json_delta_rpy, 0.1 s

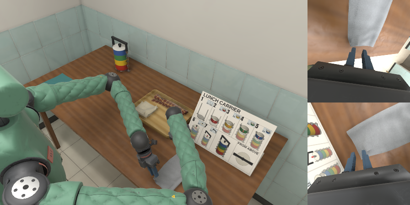R 785 -86 856, 15 -34 -93, -98 -17 -10, 20. L 566 -159 847, 16 -40 -90, 30 -85 43, 20. Base. Camera 277 -745 1931, 33 66 -68, 89 -45 -1

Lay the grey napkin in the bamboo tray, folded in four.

{"right": {"position": {"x": 0.6, "y": -0.8, "z": 2.3}, "rotation": {"roll": 0.7, "pitch": 0.9, "yaw": 1.8}}, "left": {"position": {"x": -0.3, "y": 2.1, "z": 1.8}, "rotation": {"roll": 0.7, "pitch": 0.0, "yaw": -0.7}}}
